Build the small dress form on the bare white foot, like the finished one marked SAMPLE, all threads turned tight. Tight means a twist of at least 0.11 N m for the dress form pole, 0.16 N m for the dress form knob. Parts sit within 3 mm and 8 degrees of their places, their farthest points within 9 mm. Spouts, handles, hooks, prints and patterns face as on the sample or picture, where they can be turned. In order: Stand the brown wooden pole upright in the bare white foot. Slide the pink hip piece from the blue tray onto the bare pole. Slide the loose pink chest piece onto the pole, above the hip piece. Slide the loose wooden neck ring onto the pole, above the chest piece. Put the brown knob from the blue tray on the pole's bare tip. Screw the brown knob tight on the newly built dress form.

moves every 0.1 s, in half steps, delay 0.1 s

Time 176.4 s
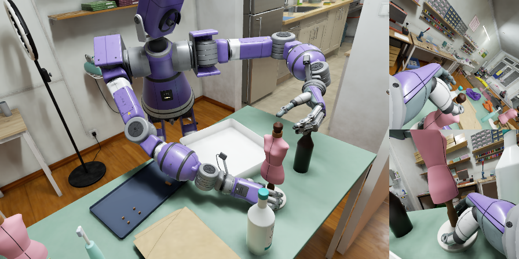C533 R548656386575558532554474420060t522510624i521584625m504585626r490588621e440614428 L556587389412533466464500593053t515492625i519413627m504434618r488430618e584569502

Lt501517498i497486497m502515465r504522456
Lt500509498i498494498m501505479
Lm500501492r500501489
Lr500500494
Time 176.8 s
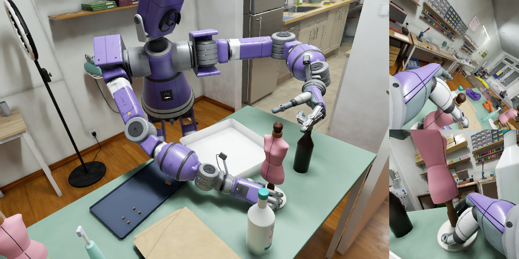C533 R548656386575558532554474420060t522510624i521584625m504585626r490588621e440614428 L556587389412533466464500593071t515512623i516396624m506456578r490460572e584569502

Lt500498501i500503501
Rt493500500i500501500 L502502498t500492501i500509501r500499497
Rt493499500m500501499 L500504496t500489501i500511501
L498504496t500487501i500512500
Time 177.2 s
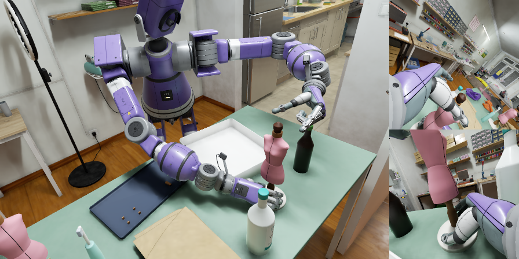C533 R548656386575558532554474420060t522510624i521585625m504585626r490588621e440614428 L556587389412533466464500593064t515508624i515402625m506456575r490460566e584569502

Ri500501500m500501500 L496506494i500512500
L494506494t500495499i500513500
Rt493498500 L494506494t500497498i500513500
L492506494t500492499i500512500
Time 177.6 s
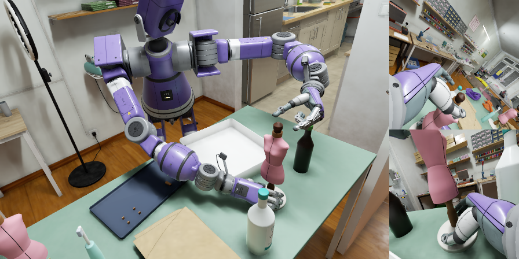C533 R548656386575558532554474420061t522510624i521586625m504587625r490587621e440614428 L555588388412533466464500593045t515496625i515417625m506456575r490460566e584569501

L492506494t500489500i500505500
L492506494t500489500i500504500
L494506494t500499500i500501500
L492506494t500492499i501512498m500500498r500500499
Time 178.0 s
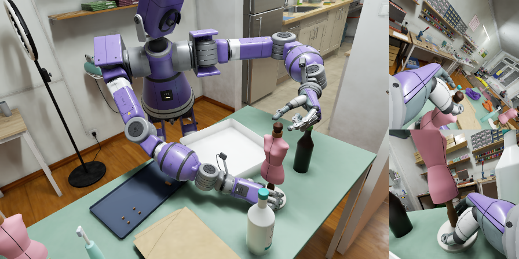C533 R548656386575558532554474420062t522509624i521586625m504587625r490587621e440614428 L553588388412533466464500593029t515485624i515425625m506456575r490460566e584569501

L492506494t500499500i500501500m500500499r499500500
L492506494t500496500
L494506494t500493499i500503499r500500499
L494504494t501480496i502518495m500500497r500500497
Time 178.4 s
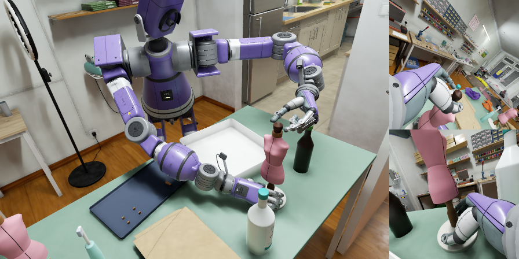C533 R548656386575558532554474420062t522509624i521586625m504587625r490587621e440614428 L551589387412533466464500593025t515482624i516428625m506456574r490460566e584569500

L494504494t500499500i499500500m500500501r501500500
L496504496i499491502r500500501
Lt499509502i498488502m500500502
Li499494501
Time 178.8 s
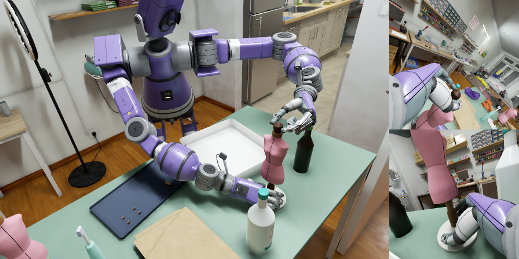C533 R548656386575558532554474420062t522509624i521586625m504587625r490587621e440614428 L549590386412533466464500593020t515478624i515429625m506456574r490460566e584569499

Lt500501500i500499500
Lt500493500i500507500
Lt500487500i500512500
Lt500488500i500512500
Lt500489500i501511500
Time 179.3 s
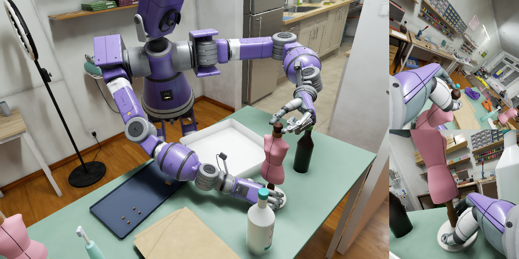C533 R548656386575558532554474420062t522509624i521586625m504587625r490587621e440614428 L549590386412533466464500593016t515475625i515431626m506457574r490460566e584569499

Lt501490497i502511497m500500499r500500499
Lt503475490i505526489m500500497r500500497
Lt505462480i508537479
Lm500500497r500500497
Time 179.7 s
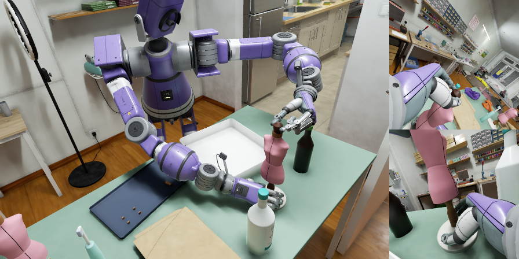C533 R548656386575558532554474420062t522509624i521586625m504587625r490587621e440614428 L549590386412533466463500593010t515471625i515435626m506456573r490460565e584569499

L502502496500504500500t505462481i506537479m500500497r500500497
L504502494500512500500m500500497
L504502494500522500500m500500497r500500497
Rr498500501 L504502492500528500500
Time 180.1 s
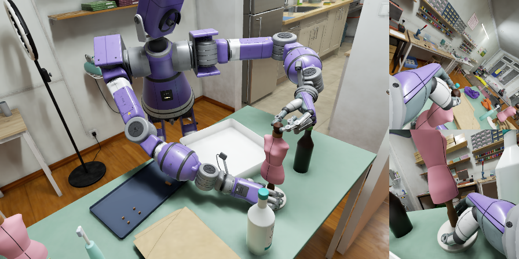C533 R548656386575558532554474420062t522510624i521586625m504587625r490587621e440614428 L549590386411533469467500594008t515470624i515437625m506456569r490460561e584569498

L504502490500534500500t505462481m500500497r500499497
L504502490500536502500
L504502490500538502500
L502502490500538500500m500499497r500499498e485522427
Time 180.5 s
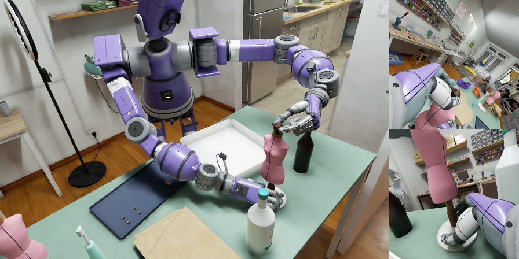C533 R548656386575558532554474420062t522510624i521586625m504587625r490587621e440614428 L549590386406533490489500599008t515470624i515437625m506456566r490459558e583570488

L502502490500538500500e479524425
L502502492502530500500
L502502494500520500500
L502502496500510500500
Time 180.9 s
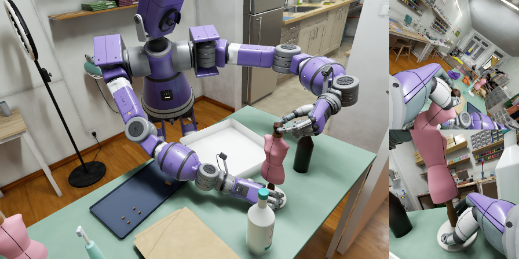C533 R548656386575558532554474420062t522510624i521586625m504587625r490587621e440614429 L549590385406532513514500599009t515470624i515437625m507455563r490458556e580574474

L502502496500504500500
hold
hold
Lt504474490i505526489r500499500
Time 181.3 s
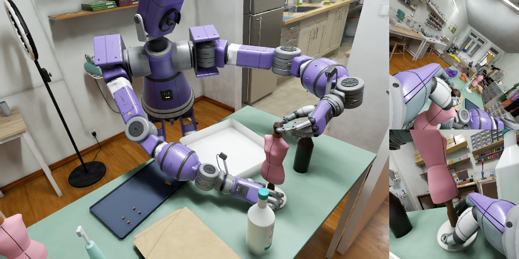C533 R548656386575558532554474420061t522510624i521586625m504587625r490588621e440614429 L549590385407533518519500598009t515470624i515437625m507455563r490458556e579574471

Lt501493498i501506498r500499500
Lt500501500i500499500r500501500
Lt500501500i500499500r500501500
Lt500501500i500499500
Lt500502500i500498500
Lt500507500i500493500m500500502r500501503
Lt500508500i500493500m500501506r500501505
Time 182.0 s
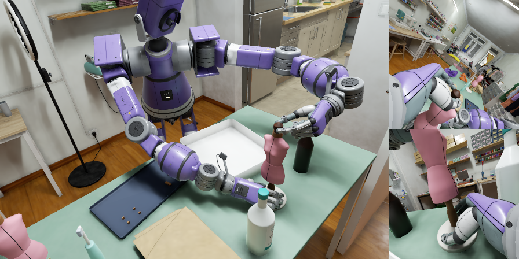C533 R548656386575558532554474420061t522510624i521586625m504587625r490588621e440614429 L549590385407533518519500598014t514474624i515433625m507455563r490458556e579574471

Lt500505500i500496500r500501505
Lt501501500m500500506r500501506
Lm500500506r500501505
Lr500500504
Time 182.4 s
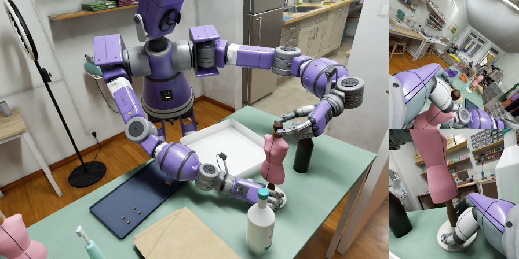C533 R548656386575558532554474420061t522510624i521586625m504587625r490588621e440614429 L549590385407533518519500598022t514480624i515428625m507456569r490460562e579574471

Lt500499500m500500502
Lm500500501r500500501
hold
L506500498
L512498498500496498500
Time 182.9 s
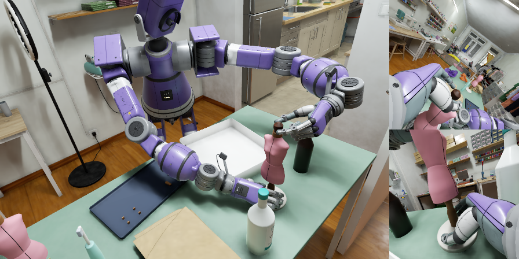C533 R548656386575558532554474420061t522510624i521586625m504587625r490588621e440614429 L549590385407533518519500598021t515478624i515428625m507457574r490460566e579574471

L520494499500490494500
L528488499498486492500e509498524
L534486499498484490500e509502526
L530488499498486492500e507502524
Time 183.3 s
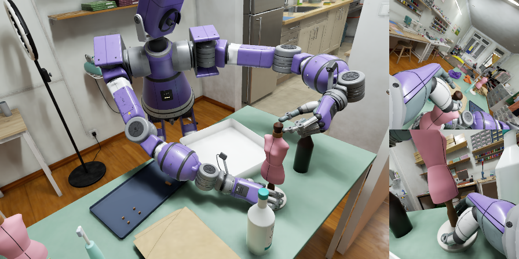C533 R548656386575558532554474420061t522510624i521586625m504587625r490588621e440614429 L553588385408536512513500599021t515478624i515428625m507457574r490460566e580574473

L522492499500488494500e505502520
L512496498e504498508
L506502498
hold
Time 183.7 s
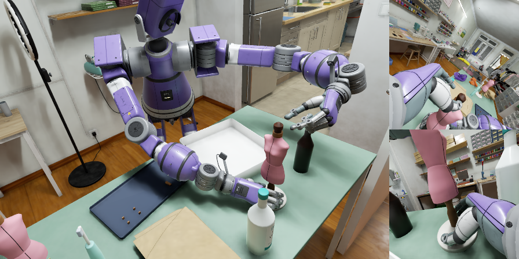C533 R548656386575558532554474420061t522510624i521586625m504587625r490588621e440614428 L557586385409540504505500600021t515478624i515428625m507457574r490460566e581574477

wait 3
Lt500502501i500498501m500500503
Lt500510502i501488502m499500514r500501508
Lt500522501i501477501m498483537r499498529
Lt500528499i504473499m496452547r498469552
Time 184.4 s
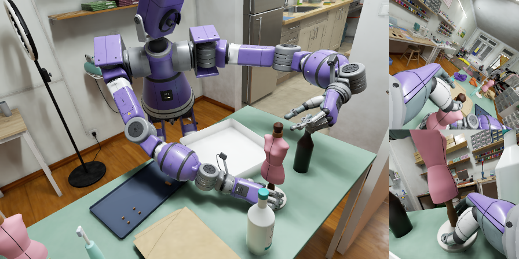C533 R548656386575558532554474420061t522510624i521586625m504587625r490588621e440614428 L557586385409540504505500600026t515481625i515424627m506457578r490461567e581574477

Lt500524497i504481497m498441535r498442547
Li505489497m500460514r499442525
Lm501479500r499461504
Lm501491499r500482498
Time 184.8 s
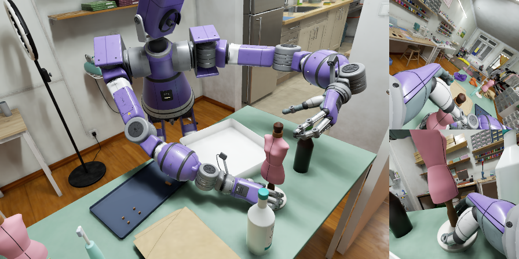C533 R548656386575558532554474420061t522510624i521586625m504587625r490588621e440614428 L557586385409540504505500600094t515510624i520399626m503403626r488411624e581574477

hold
Lm500497500
L502502498500498498500t500492501i500502500m500506500r500504500
L500500500500494494500t500486501i500507500m500513500r500511500
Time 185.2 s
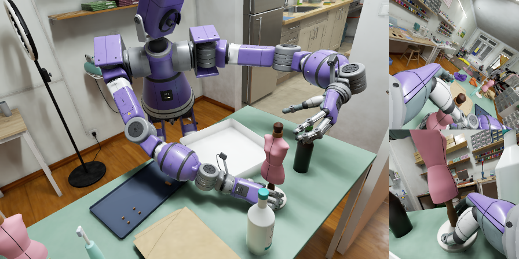C533 R548656386575558532554474420061t522510624i521586625m504587625r490588621e440614428 L557586385409540504505500600096t515512623i521398626m504394625r488394622e581574477

L498498502499488486500t500485501i500508499m500513500r500512500
L496496502501480478500t500488500i500506499m500512500r500511500
L490496504503472468500t500487500i500507499m500512500r500512500
L486494505505466462500t500486500i500512500m500512500r500512500
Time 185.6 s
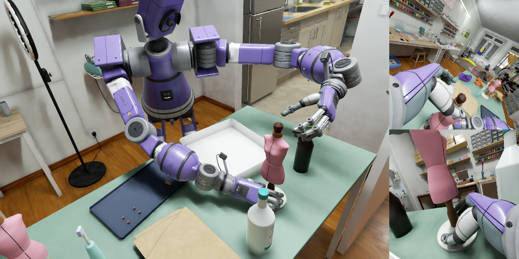C533 R548656386575558532554474420061t522510624i521586625m504587625r490588621e440614428 L556586385412547499499500600076t515498624i521407626m504407625r488405622e583572483

L484492507508462456500t500488500i500511500m500512500r500512500
L484492505510460456500t500497500i500512500m500510500r500511500
L482492503514460458500t500498500i500505500m500505500r500505500
L482494501518458459500t500498500i500505500m500503500r500504500
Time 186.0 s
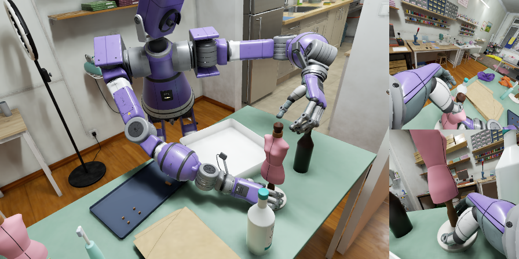C533 R548656386575558532554474420061t522510624i521586625m504587625r490588621e440614428 L553585386433572481471499596046t515483624i521420626m504423625r488421622e584567492

L484496499519458461500i500503500
L486498497521458463500
L488502496523456465500
L488506492525452469500
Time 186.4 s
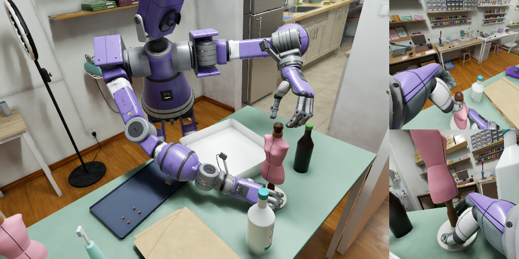C533 R548656386575558532554474420061t522510624i521586625m504587625r490588621e440614428 L550585387463590476445499583040t515481624i521426626m504426625r488425622e583565486

L490512492525452473500e469474411
L492516490527450477500
L494516490529452481500
L494518490529456485500
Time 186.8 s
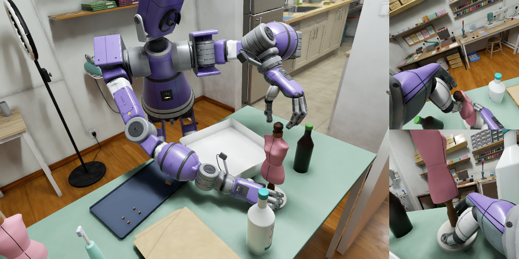C533 R548656386575558532554474420061t522510624i521586625m504587625r490588621e440614428 L549586386486597482423500563040t515481624i521426626m504426625r488425622e578560468

L494516492523464487500e458478436
L498512492516474491500e470478459
L500506496510486496500t500496500i500505500m500504500r500505500e481482477
L502504498506494500500t500490500i500511500m500510500r500510500
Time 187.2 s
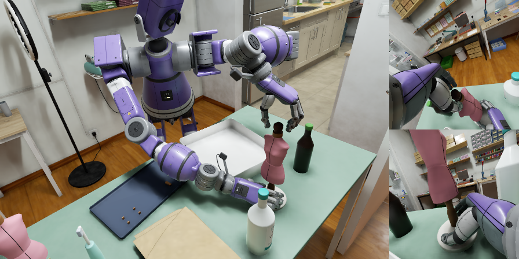C533 R548656386575558532554474420061t522510624i521586625m504587625r490588621e440614428 L548589385500600498407501537040t515481624i521426626m504426625r488425622e570556455

Lt500488500i500513500m500512500r500512500
Lt500489500i500506500m500511500r500511500
Lt500496500i500504500m500505500r500506500
Lt500498499i500504499m500500499r500505500
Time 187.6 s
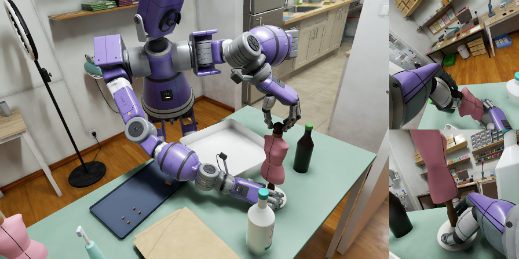C533 R548656386575558532554474420061t522510624i521586625m504587625r490588621e440614428 L548589385500600500406500534021t515472625i521436626m504436625r488436622e569555453

Lt500494497i500507498m500501498
Lt501490496i500508497m500502498
L502504496500506500500t501491498i500506498m500502499
L502504496500520500500t500494499e509486518
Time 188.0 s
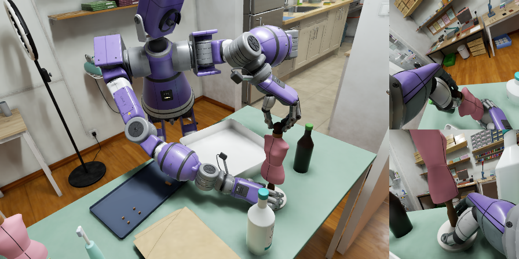C533 R548656386575558532554474420061t522510624i521586625m504587625r490588621e440614428 L548589385500600500406500534020t515472624i521437626m504436625r488442622e569555453

L502502498500544500500
L502502500500574500500t501493499
L502504498500598502500i499505499
L502504500500612502500
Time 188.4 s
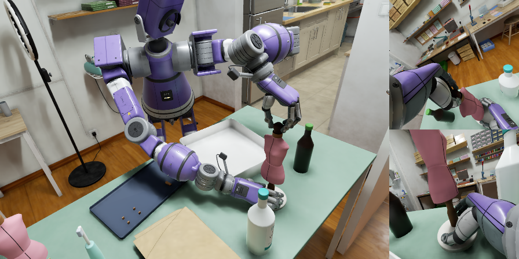C533 R548656386575558532554474420061t522510624i521586625m504587625r490588621e440614428 L548589385500600500415500553020t515472624i522437626m504437625r488442622e573554460

L502504500500616500500t501492498i499506499
L502504500500614500500t501491498i500507498
L502504498500614502500i500508498e513512535
L504504498500614502500
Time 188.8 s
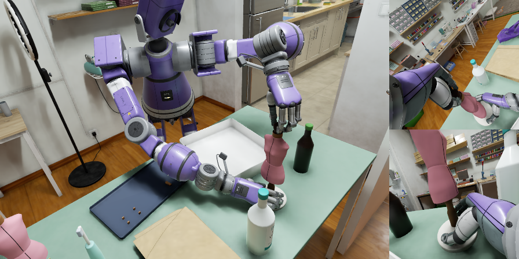C533 R548656386575558532554474420061t522510624i521586625m504587625r490588621e440614428 L547589386501600500488500599019t515471624i521437626m504436625r488442622e580560473

L504504498500612502500
L504504498500614500500
L504504498500616500500
L504504498500622500500e461498414
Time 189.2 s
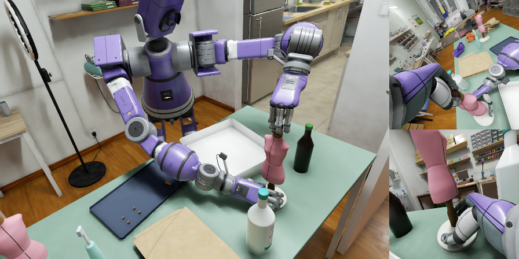C533 R548656386575558532554474420061t522510624i521586625m504587625r490588621e440614428 L548589386500600500562500579019t516471624i521437626m504437625r488442622e579562472

L502504498500618500500t498491498m500502500
L502502498500616498500t496492498e434482397
L502502498502606498500t494492498
L502502496502582498500
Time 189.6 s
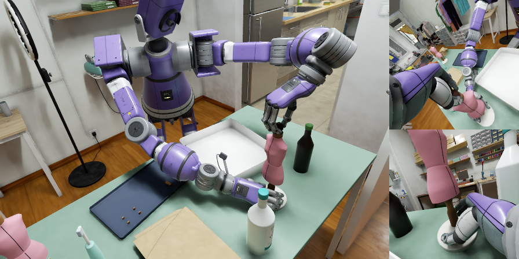C533 R548656386575558532554474420061t523510624i521586625m504587625r490588621e440614428 L548589386500600499600501508017t520469624i521438626m504437625r488442622e570561454

L502502494502554498500t494496498i500503499e452482450
L502502494500526498500t498500500i500499500m500501500
L502502496500510498500t500502501i500497501m500499500r500499500
Lt499503501i500496501m500498500r500498500
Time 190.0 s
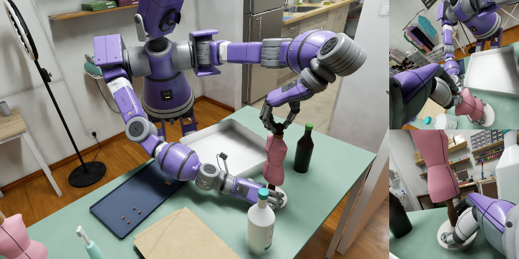C533 R548656386575558531554474420060t524511624i521586625m504587625r490589621e441614429 L548589386499600500595501468014t520468624i521441625m504437625r488442622e560558443

Lt498503500i500496500m500497500r500497500
Lt498503500i500497500m500497500r500497500
Lt497505500i500493500m500495500r500493500
Lt495505500i500494500m500497500r500490500
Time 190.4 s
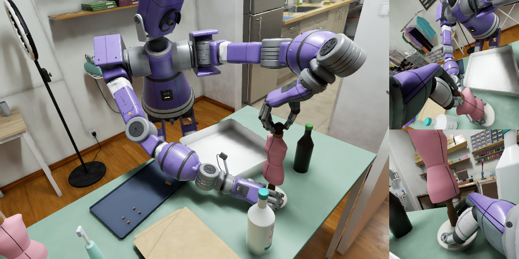C533 R548656386575558531554474420060t523511624i521586625m504587625r490589621e441614429 L548589386500600499594500466023t521473625i521436626m504434626r488439622e560558443

Li500496500r500492500
Lt497500500
L502502498502496500500
L502502498502480500500
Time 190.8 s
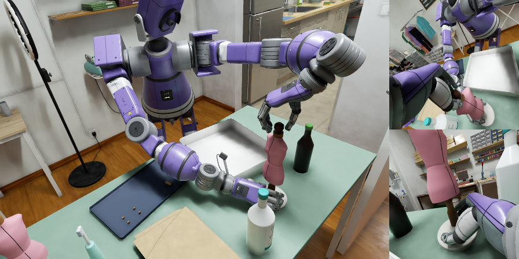C533 R548656386575558531554474420060t523511624i521586625m504587625r490589621e441614429 L548589386500600500594500466031t516477625i521430626m504431626r488430622e560558443

L502502498500456500500
L502502498500424500500e565510573
L502502498500400500500
L502502500500386500500
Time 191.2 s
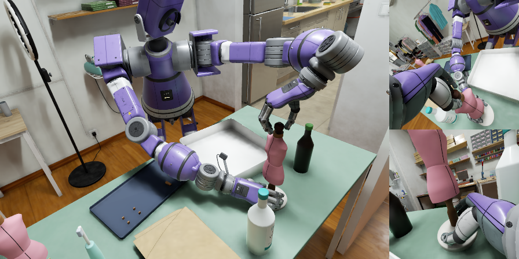C533 R548656386575558531554474420060t523511624i521586625m504587625r490589621e441614429 L548589386501600500600499494030t516476625i521430626m504431626r488430622e566559450

L500502500498382502500e558502606
L500502498498384502500
L500500498498386502500
L500500496498388502500
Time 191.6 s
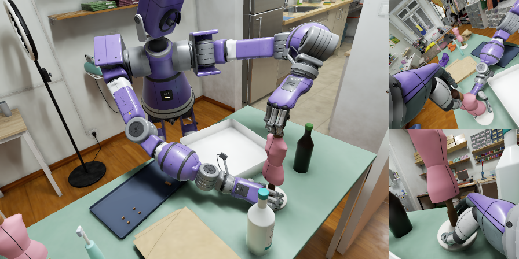C533 R548656387575558531554474420060t523511624i521586625m504587625r490589621e440614429 L548589386501600501573499568030t516476625i521430626m504431626r488430622e578559470

L500500496498390502500
L500502496500390502500e498482502
L502502496500390500500
L502500496498406500500
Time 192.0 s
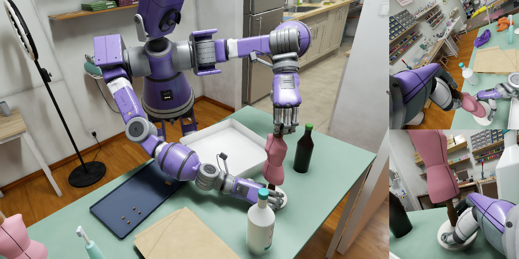C533 R548656386575558531554474420060t523511624i521586625m504587625r490589621e440614429 L548589386500600501503499600030t516476625i521430626m504431626r488430622e580558476

L502500496498432500500
L502502496500462500500
hold
hold
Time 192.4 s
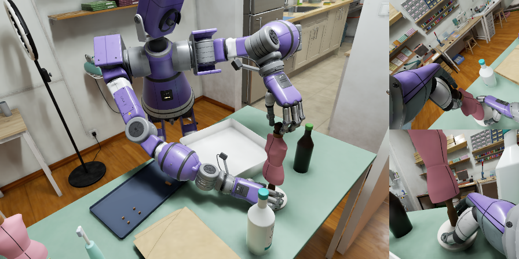C533 R549656386575558531554474420060t523511624i521586625m504587625r490589621e440614429 L548589385500600499455501589030t516476625i521430626m504431626r488430622e578555470

hold
L504502500498502506500
L508500500493502514500t499506500i500495500m500494500r500494500
L514500503489502524500t499509500i500492500m500491500r500491500
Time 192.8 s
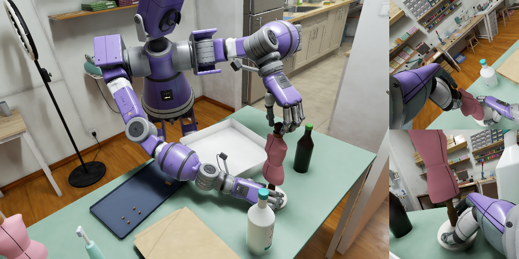C533 R548656386575558531554474420060t523511624i521586625m504587625r490589621e440614429 L548589385499600499454500589030t516476625i521430626m504431626r488430622e578555470

L518500505485504533500
L522502507480504543500
L524502507476504551500
L524502507474504551500
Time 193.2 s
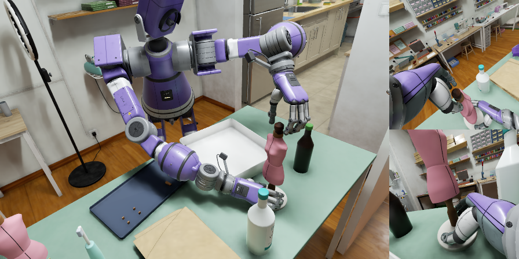C533 R548656386575558531554474420060t523511624i521586625m504587625r490589621e440614429 L549589386481598491455500589046t515484625i521423626m504422626r488421622e582560480

L526502507474506553500
L526502507476506555500
L524502505476504555500
L522504505478504553500
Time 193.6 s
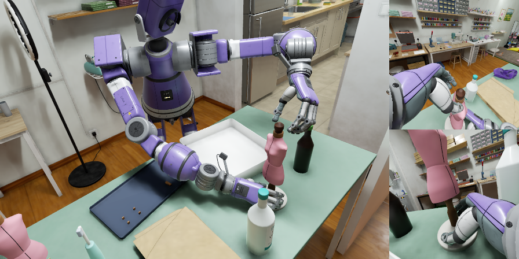C533 R549656386575558531554474420060t523511624i521586625m504587625r490589621e440614429 L553588387443578475459500591047t514484625i521422626m504422626r488421622e584565495

L522506505478504551500
L520504503480504549500
L518504503482504543500
L512504500489502532500
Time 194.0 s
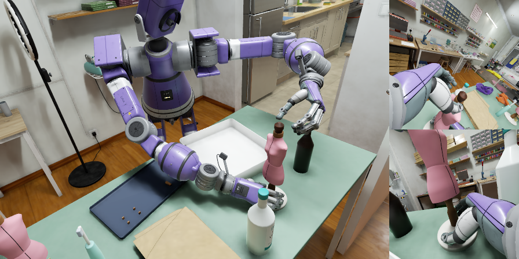C533 R549656386575558531554474420060t523511624i521586625m504587625r490589621e440614429 L556588388419548467462500593047t515484625i521422626m504422626r488421622e584568501

L508504500491502520500
L502502500496502510500
hold
hold
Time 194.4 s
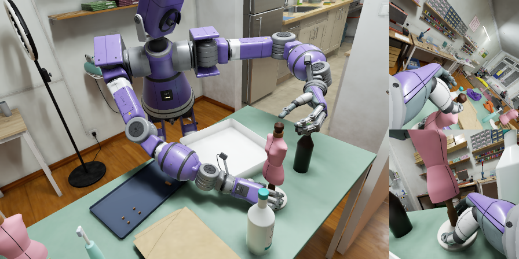C533 R549656386575558531554474420060t523511624i521586625m504587625r490589621e440614429 L557587389412533465463500593047t515484625i521422626m504422626r488421622e584569502

hold
L502500498t500501500i499498500
Lt500507501i498491501m500510495r500506498
Lt500516501i496482501m501526480r500523488
Lt500523499i495478499m502532461r501535468
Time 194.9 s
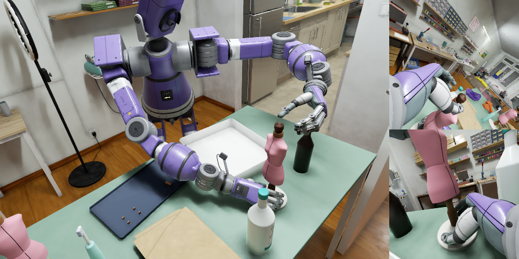C533 R549656386575558531554474420060t523511624i521586625m504587625r490589621e440614429 L557587389412533465464500593051t514488625i520416627m504428623r488425621e584569502

Lt501521497i496482496m502522457r502532455
Lm501509471r502515459
Lm500501488
Lm500501496
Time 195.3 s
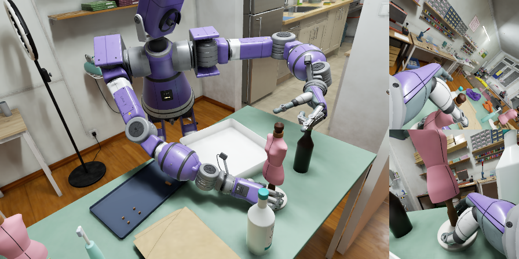C533 R549656386575558531554474420060t523511624i521586625m504587625r490589621e440614429 L557587389412533465464500593069t515511623i515399625m506456577r490460572e584569502

Lr500500497
hold
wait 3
Lt500492501i500502500
L500504496t500486501i500508500
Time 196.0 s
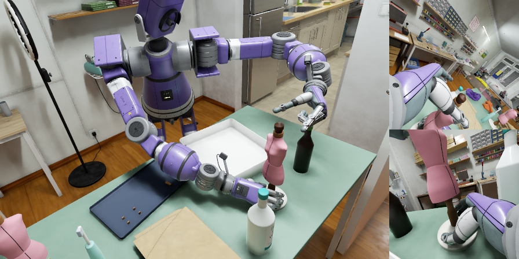C533 R549656386575558531554474420060t523511624i521586625m504587625r490589621e440614429 L557587389412533466464500593069t515512623i515399625m506457575r490460566e584569502

L496504496t500484501i500510500
L494506496t500486500
L494504496t500486500i500508499
L492506494t500487500i500511500
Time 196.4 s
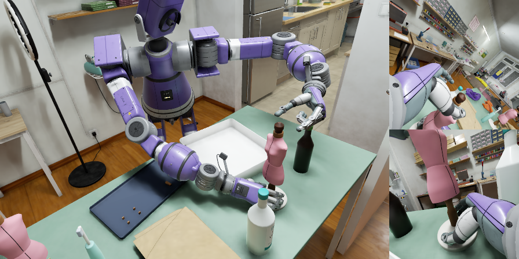C533 R549656386575558531554474420060t523511624i521586625m504587625r490589621e440614429 L556588388412533466464500593046t515494624i515410625m506457575r490460566e584569501

L492506494t500488500i500512500
L492506494t500497500i500512500
L492504494t500498500i500505500
L490504494t500499500i500504500
